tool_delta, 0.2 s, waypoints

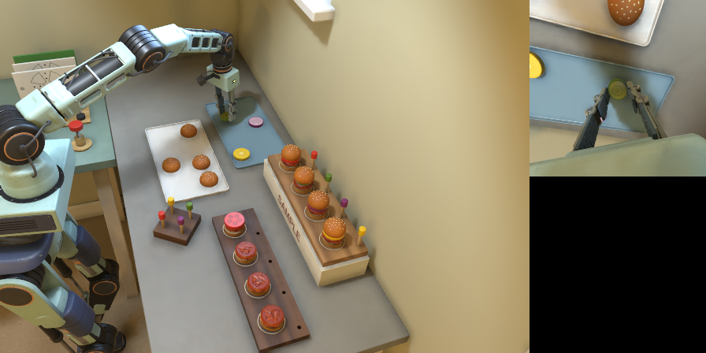R -91 994 1379, 6 100 6, -75 0 67, 39. Base. Camera 1044, 3 69 73, 100 -4 0

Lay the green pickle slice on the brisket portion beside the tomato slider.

R528465484500500500499 B500500500
